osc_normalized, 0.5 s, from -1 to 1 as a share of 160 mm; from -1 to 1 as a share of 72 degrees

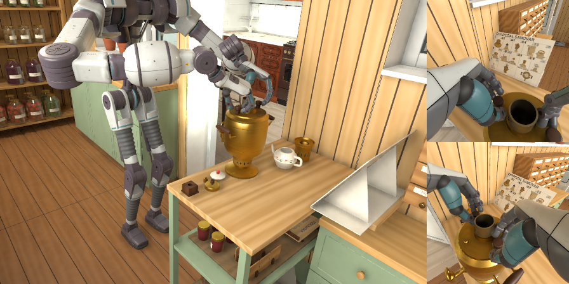R 666 -18 309, -23 38 -90, 86 52 0, 28, tips 22 33 153, 34 82 155, 9 82 154. L 677 103 309, 30 -32 -90, -72 -70 0, 27, tips 21 -34 153, 34 -82 154, 9 -82 154. Base. Camera 1365 -955 708, -59 68 -43, 74 67 5

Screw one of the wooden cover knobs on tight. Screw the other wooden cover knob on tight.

[0.006, 0.001, 0.000, 0.000, 0.000, 0.029, 0.93, -0.001, 0.046, 0.000, 0.000, -0.045, 0.003, 0.000, -0.044, 0.001, 0.007, 0.002, -0.004, 0.006, -0.002, 0.029, 0.73, 0.000, -0.036, 0.000, 0.000, 0.047, 0.001, 0.000, 0.035, 0.000, 0.000, 0.000, 0.000]
